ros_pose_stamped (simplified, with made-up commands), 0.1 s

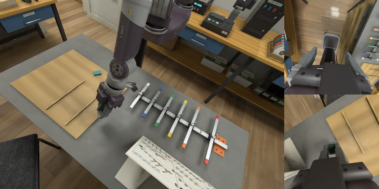R 121 -636 95, -12 -36 -92, -95 32 0, 25. L 350 26 321, 0 0 -100, 0 -100 0, 94. Base. Camera 323 -799 593, -20 54 -81, 82 55 16
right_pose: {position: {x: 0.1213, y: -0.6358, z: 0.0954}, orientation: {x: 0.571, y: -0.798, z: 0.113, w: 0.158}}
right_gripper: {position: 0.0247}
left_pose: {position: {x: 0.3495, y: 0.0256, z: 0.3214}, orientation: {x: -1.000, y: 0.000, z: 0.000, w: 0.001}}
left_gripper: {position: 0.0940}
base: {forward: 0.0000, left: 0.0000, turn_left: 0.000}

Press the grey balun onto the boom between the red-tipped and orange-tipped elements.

right_pose: {position: {x: 0.1691, y: -0.6066, z: 0.0934}, orientation: {x: 0.592, y: -0.783, z: 0.116, w: 0.150}}
right_gripper: {position: 0.0001}
left_pose: {position: {x: 0.3493, y: 0.0254, z: 0.3214}, orientation: {x: -1.000, y: 0.000, z: -0.001, w: 0.001}}
base: {forward: 0.0001, left: 0.0000, turn_left: 0.000}
